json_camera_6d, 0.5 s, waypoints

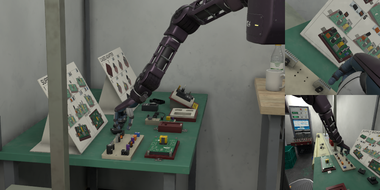R -71 119 1768, 0 98 22, -98 -4 18, 13, tips 13 21 104, 13 57 105, 5 36 62, -8 34 55, -18 33 49. Base. Camera 579, 1 -98 -22
{"arm": {"position": [-0.071, 0.119, 1.768], "rotation": [-0.186, 0.215, -0.959, -0.983, -0.043, 0.181], "gripper": 0.013, "thumb": [0.013, 0.021, 0.104], "index": [0.013, 0.057, 0.105], "middle": [0.005, 0.036, 0.062], "ring": [-0.008, 0.034, 0.055], "little": [-0.018, 0.033, 0.049]}, "base": [0.000, 0.000, 0.000]}

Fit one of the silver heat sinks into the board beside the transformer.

{"arm": {"position": [-0.093, 0.132, 1.777], "rotation": [-0.187, 0.215, -0.958, -0.982, -0.052, 0.180], "gripper": 0.005, "thumb": [0.013, 0.026, 0.103], "index": [0.013, 0.053, 0.105], "middle": [0.005, 0.037, 0.062], "ring": [-0.008, 0.034, 0.054], "little": [-0.018, 0.033, 0.050]}, "base": [0.000, 0.000, 0.000]}
